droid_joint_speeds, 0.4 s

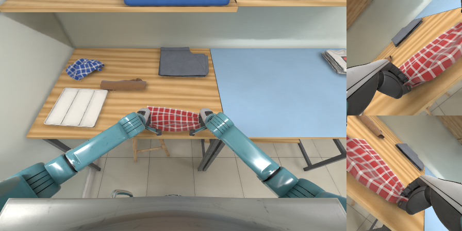R joints 16 18 -40 93 -4 -62 45, 465 -135 809, 3 0 -100, 100 0 3, 3, tips 15 40 123, 21 58 125, 4 58 124. L joints 25 23 -54 92 -1 -64 58, 465 119 811, 3 0 -100, -100 0 -3, 1, tips 16 -40 123, 21 -56 125, 4 -57 124. Torso joints 399. Base. Head 0 57. Camera 110 0 1442, 54 0 -84, 0 -100 0

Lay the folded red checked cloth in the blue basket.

[-0.01, 0.01, 0.00, 0.02, 0.01, -0.02, 0.00, 0.72, 0.000, -0.023, 0.003, 0.001, 0.015, 0.002, 0.000, 0.014, 0.001, -0.02, 0.00, 0.00, 0.02, -0.02, -0.01, 0.01, 0.71, -0.002, 0.026, 0.002, -0.001, -0.022, 0.002, 0.001, -0.013, 0.002, 0.000, 0.000, 0.000, 0.000, 0.00, 0.00]
